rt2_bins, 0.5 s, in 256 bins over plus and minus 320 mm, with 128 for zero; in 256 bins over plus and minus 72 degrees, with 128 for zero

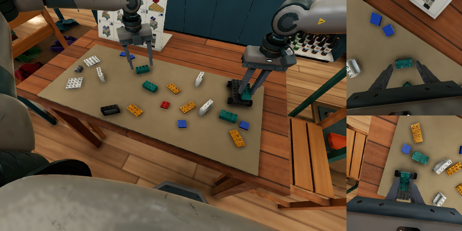R 579 -147 86, 0 1 -100, -11 99 1, 30. L 650 324 55, 0 0 -100, 56 -83 0, 82. Base. Camera 123 19 514, 52 15 -84, 27 -96 0

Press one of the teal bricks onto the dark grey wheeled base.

0 128 127 126 128 128 128 214 128 128 128 128 128 128 92 128 128 128
